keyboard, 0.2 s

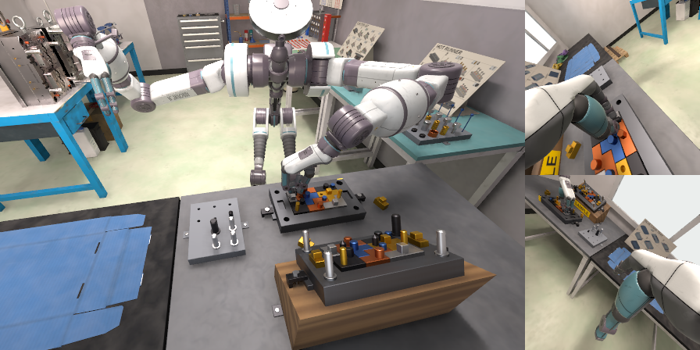R -528 323 792, 0 100 -1, 43 0 -90, 119, tips 21 -14 152, 30 130 154, 6 130 155. L 97 510 538, -1 100 0, 99 1 13, 0, tips 21 -42 153, 24 -70 155, 9 -54 89. Base. Camera 573, -1 64 77, 100 1 0

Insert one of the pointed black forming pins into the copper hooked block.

L> middle 0 0 -1
